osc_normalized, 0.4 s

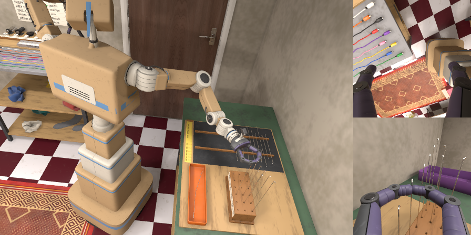R 1 -852 226, -56 -83 0, -83 56 0, 0, tips 0 -6 130, 0 5 131. L 349 468 245, 0 0 -100, -1 -100 0, 126, tips 0 75 146, 0 -74 147. Base. Camera -744 -770 1030, 68 28 -68, 46 -88 9

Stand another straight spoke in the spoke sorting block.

[0.002, 0.005, 0.003, 0.000, 0.000, 0.000, 0.82, 0.000, -0.031, 0.001, 0.000, 0.034, 0.000, 0.000, 0.000, 0.000, 0.000, 0.000, 0.000, -1.00, 0.000, 0.000, 0.000, 0.000, 0.000, 0.000, 0.000, 0.000, 0.000]
